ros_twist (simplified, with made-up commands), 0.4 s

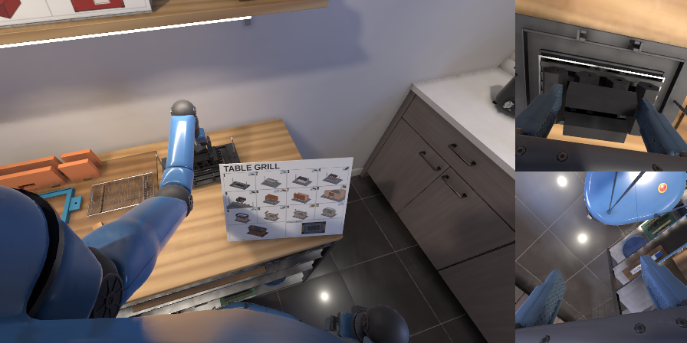R 174 -213 930, 0 0 -100, 0 100 0, 94. L 622 390 972, 0 0 -100, -51 86 0, 92. Base. Camera 102 18 1679, 57 14 -81, 24 -97 0

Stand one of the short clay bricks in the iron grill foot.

right_twist: {linear: {x: 0.000, y: 0.000, z: 0.000}, angular: {x: 0.00, y: 0.00, z: 0.00}}
right_gripper: {position: 0.094}
left_twist: {linear: {x: -0.004, y: 0.026, z: 0.091}, angular: {x: 0.05, y: -0.03, z: 0.17}}
left_gripper: {position: 0.092}
cmd_vel: {linear: {x: 0.000, y: 0.000}, angular: {z: 0.000}}
